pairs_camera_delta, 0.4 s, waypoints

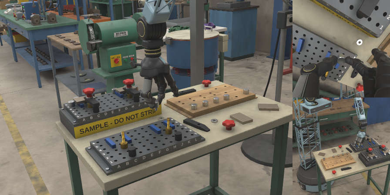R 36 13 1258, 6 93 35, 57 -32 75, 20, tips 0 -22 175, 30 95 176, 0 21 177, -30 106 172. Camera 570, -6 -93 -35

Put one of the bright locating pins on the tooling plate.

position x=-127 y=+46 z=-72 rotation rx=+0.4 ry=+6.3 rz=+2.9 grip=-15 thumb thumb_x=+0 thumb_y=+9 thumb_z=-3 index index_x=+0 index_y=+0 index_z=+0 middle middle_x=+0 middle_y=-14 middle_z=-5 ring ring_x=+0 ring_y=+0 ring_z=+0
